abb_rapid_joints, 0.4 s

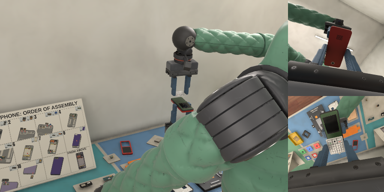R joints 65 60 -66 130 81 -99 95, 585 -261 374, 0 0 -100, 47 88 0, 41. L joints 41 3 -87 78 -138 -99 129, 561 -248 323, 0 0 100, 46 89 0, 48. Torso joints 880. Base. Camera -190 804 942, 61 -68 -41, -73 -68 4
T_ROB_R: MoveAbsJ [64.5,60.1,-66.1,130.4,80.8,-99.1,95.0], vmax, fine, tool0;
T_ROB_R: g_MoveTo 41.5;
T_ROB_L: MoveAbsJ [41.3,2.6,-87.1,78.2,-138.4,-99.1,129.3], vmax, fine, tool0;
T_ROB_L: g_MoveTo 47.5;
Set_torso [880.4];
Set_base [0.0,0.0,0.0];

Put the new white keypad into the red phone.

T_ROB_R: MoveAbsJ [63.2,60.2,-66.7,130.2,79.2,-98.0,94.7], vmax, fine, tool0;
T_ROB_R: g_MoveTo 38.9;
T_ROB_L: MoveAbsJ [41.3,2.6,-87.1,78.3,-138.4,-99.1,129.3], vmax, fine, tool0;
T_ROB_L: g_MoveTo 37.5;
